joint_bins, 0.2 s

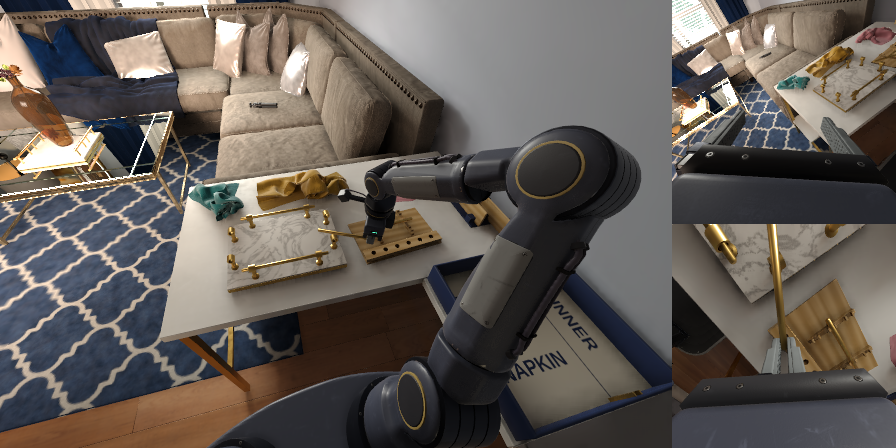R joints 15 22 14 105 -33 51 -41, 459 -273 98, 11 -1 -99, 84 -53 10, 9. L joints 38 -9 -17 95 53 77 57, 377 443 370, 81 -40 -42, -56 -73 -38, 110. Torso joints 416. Base. Head -19 47. Camera 47 -26 669, 64 -22 -74, -33 -94 0

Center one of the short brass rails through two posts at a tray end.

103 131 128 133 131 136 179 0 128 128 128 128 128 128 128 255 128 128 128 128 128 128
